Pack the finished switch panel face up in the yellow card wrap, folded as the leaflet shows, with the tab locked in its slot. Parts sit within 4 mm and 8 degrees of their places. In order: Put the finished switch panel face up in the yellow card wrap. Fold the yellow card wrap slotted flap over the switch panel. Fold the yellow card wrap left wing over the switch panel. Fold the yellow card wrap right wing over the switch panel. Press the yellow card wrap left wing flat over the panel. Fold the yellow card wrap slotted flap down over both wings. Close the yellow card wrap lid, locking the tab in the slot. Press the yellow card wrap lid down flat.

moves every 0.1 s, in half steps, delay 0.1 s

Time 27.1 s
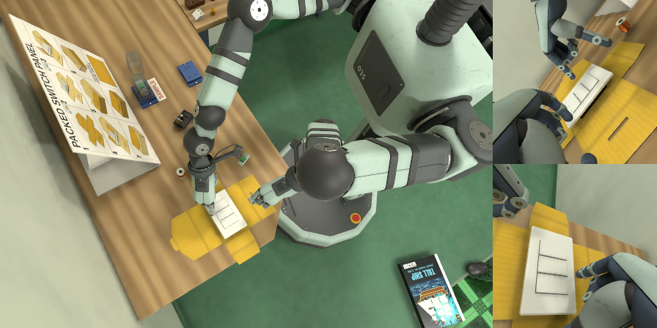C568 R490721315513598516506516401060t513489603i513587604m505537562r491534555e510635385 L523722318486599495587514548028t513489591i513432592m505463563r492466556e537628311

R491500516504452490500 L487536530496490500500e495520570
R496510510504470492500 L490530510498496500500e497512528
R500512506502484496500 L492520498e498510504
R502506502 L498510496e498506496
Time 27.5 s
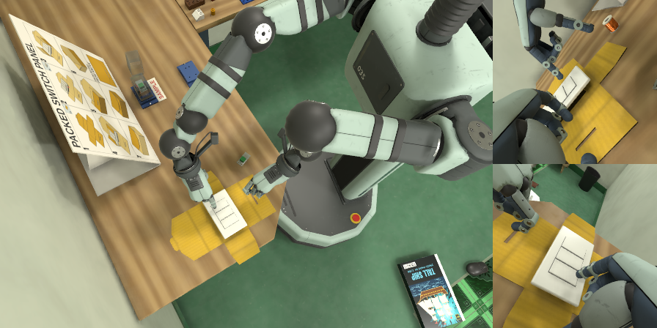C568 R487722318513596523536517408060t513489603i513587604m505537562r491534555e513642380 L520728323487599491584516553028t513489591i513432592m505463563r492466556e537631320

Le500500498
hold
hold
hold
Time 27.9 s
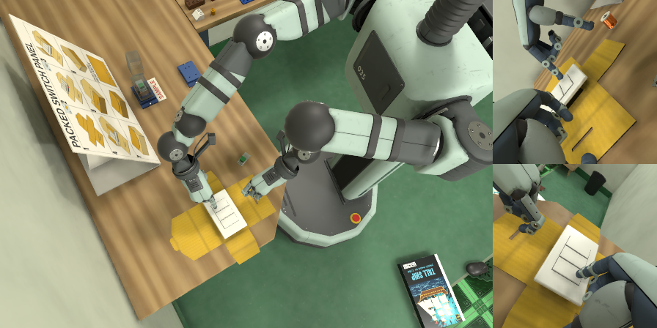C568 R487723318513596523538517409060t513489603i513587604m505537562r491534555e513644379 L520730322487599491584516552028t513489591i513432592m505463563r492466556e536631321

hold
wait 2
R506498502
hold
hold
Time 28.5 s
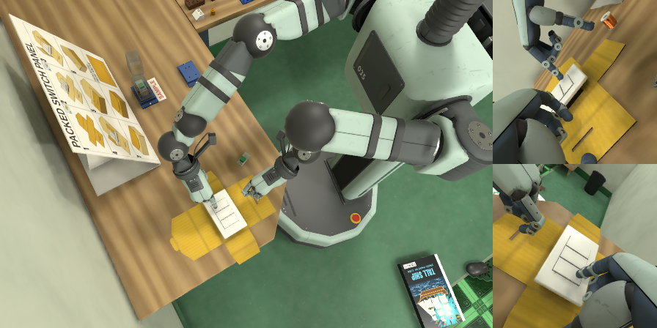C568 R488723318513596523538517409060t513489603i513587604m505537562r491534555e513644379 L520730322487599491584516552028t513489591i513432592m505463563r492466556e536631321

R502502502
R502506502
R502510502
R502510502
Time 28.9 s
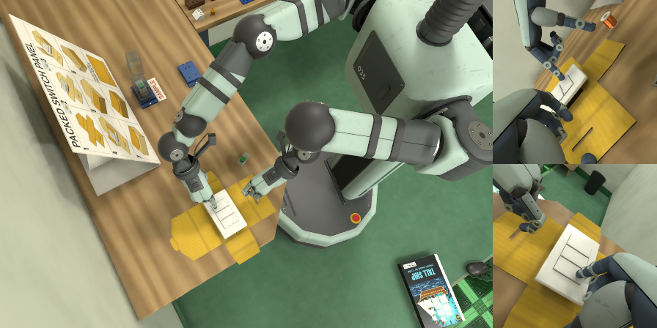C568 R487724318513596523538517409060t513489603i513587604m505537562r491534555e513645379 L520730322487599491584516552028t513489591i513432592m505463563r492466556e536631321

R504508502
R504510504
R502512504
Ri500502499
